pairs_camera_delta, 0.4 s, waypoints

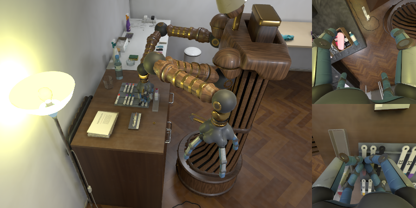R -71 -33 1810, 7 75 66, -62 -48 62, 13, tips 0 -17 176, 16 0 175, 0 15 175, -15 0 176. L 235 201 985, 1 74 67, -21 -65 73, 195, tips 0 110 179, 110 0 179, 0 -110 179, -110 0 179. Base. Camera 2062, 0 -74 -67

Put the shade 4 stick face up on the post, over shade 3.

R: position x=-4 y=+3 z=+3 rotation rx=+0.4 ry=-2.2 rz=+2.4 grip=+12 thumb thumb_x=+0 thumb_y=-5 thumb_z=+3 index index_x=+7 index_y=+0 index_z=+4 middle middle_x=+0 middle_y=+8 middle_z=+3 ring ring_x=-7 ring_y=+0 ring_z=+4 | L: position x=+0 y=+0 z=+0 rotation rx=+0.2 ry=+0.0 rz=+0.4 | base forward=+0 left=+0 turn_left=+0.0
